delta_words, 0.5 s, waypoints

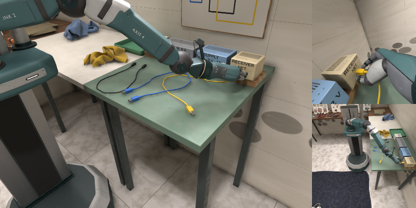R 276 363 699, 63 46 62, 71 -2 -70, 15, tips 15 26 124, 15 69 126, 6 43 73. Base. Camera 417, -4 56 83, 100 7 0

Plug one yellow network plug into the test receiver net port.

R left 13 near 14 tipnear 2 tipright 4 open 1t500500500i500500500m500500500 B500500500
